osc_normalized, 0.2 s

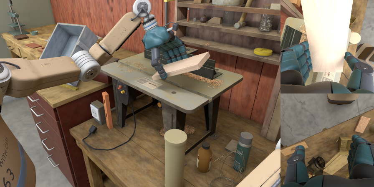R 665 -241 308, 0 0 -100, 0 100 0, 156, tips 0 -96 181, 43 93 184, 14 93 184, -14 93 184, -43 93 184. L 688 385 507, 37 -26 -89, -76 -63 -13, 113, tips 0 71 180, 43 -68 184, 14 -68 184, -14 -68 184, -43 -68 184. Camera 306 -434 869, 24 84 -48, 95 -30 -5

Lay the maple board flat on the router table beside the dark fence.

[0.000, 0.000, 0.000, 0.000, 0.000, 0.000, -1.00, 0.000, 0.000, 0.000, 0.000, 0.000, 0.000, 0.000, 0.000, 0.000, 0.000, 0.000, 0.000, 0.000, 0.000, 0.000, 0.128, 0.064, -0.064, 0.055, 0.115, -0.091, -0.26, 0.000, 0.000, 0.000, 0.000, 0.000, 0.000, 0.000, 0.000, 0.000, 0.000, 0.000, 0.000, 0.000, 0.000, 0.000]
